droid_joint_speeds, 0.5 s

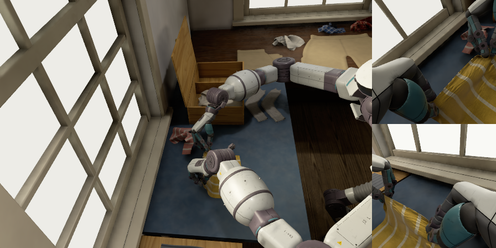R joints 102 50 -68 98 92 -50 32, 791 -91 93, -25 55 -80, 93 36 -4, 0, tips 20 48 153, 30 59 154, 6 62 153. L joints 124 47 -91 107 68 -59 46, 789 102 101, -5 -6 -100, -93 36 3, 0, tips 18 -52 153, 26 -67 156, 5 -63 156. Torso joints 312. Base. Camera 633 882 1156, 18 -72 -67, -98 -14 -11

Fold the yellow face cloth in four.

[-0.10, 0.15, 0.03, 0.29, -0.14, 0.17, -0.08, 1.00, 0.000, 0.000, 0.000, 0.000, 0.000, 0.000, 0.000, 0.000, 0.000, -0.06, 0.20, 0.02, 0.37, -0.27, 0.12, 0.13, 1.00, 0.000, 0.000, 0.000, 0.000, 0.000, 0.000, 0.000, 0.000, 0.000, 0.004, 0.000, 0.000, 0.000]
